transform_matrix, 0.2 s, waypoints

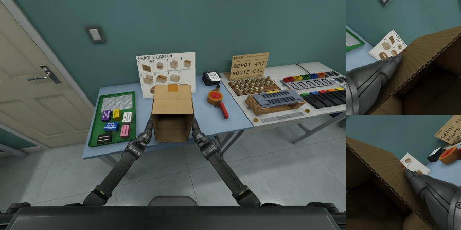R 501 -48 994, 38 92 2, 92 -38 6, 25, tips 47 87 62, 23 120 81, 3 129 86, -15 120 84, -33 104 70. L 502 52 994, 38 -92 2, -92 -38 -6, 26, tips 47 -87 62, 22 -121 80, 3 -131 84, -15 -123 80, -33 -104 71. Base. Head 0 52. Camera 128 0 1528, 61 0 -79, 0 -100 0
right matrix: -0.062 0.921 0.384 0.501 0.003 -0.385 0.923 -0.048 0.998 0.058 0.021 0.994; gripper: 0.025; thumb: 0.047 0.087 0.062; index: 0.023 0.120 0.081; middle: 0.003 0.129 0.086; ring: -0.015 0.120 0.084; little: -0.033 0.104 0.070
left matrix: -0.059 -0.923 0.381 0.502 -0.003 -0.382 -0.924 0.052 0.998 -0.055 0.020 0.994; gripper: 0.026; thumb: 0.047 -0.087 0.062; index: 0.022 -0.121 0.080; middle: 0.003 -0.131 0.084; ring: -0.015 -0.123 0.080; little: -0.033 -0.104 0.071
base: 0.000 0.000 0.000
head: -0.001 0.909

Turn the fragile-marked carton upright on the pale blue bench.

right matrix: 0.165 0.923 0.347 0.509 0.005 -0.352 0.936 -0.046 0.986 -0.153 -0.063 1.028; gripper: 0.024; thumb: 0.047 0.087 0.063; index: 0.023 0.120 0.080; middle: 0.004 0.130 0.085; ring: -0.015 0.121 0.082; little: -0.033 0.105 0.070
left matrix: 0.168 -0.904 0.393 0.507 0.007 -0.397 -0.918 0.049 0.986 0.157 -0.060 1.028; gripper: 0.025; index: 0.023 -0.121 0.081; middle: 0.003 -0.129 0.086; ring: -0.015 -0.122 0.082; little: -0.033 -0.103 0.071
head: 0.001 0.909
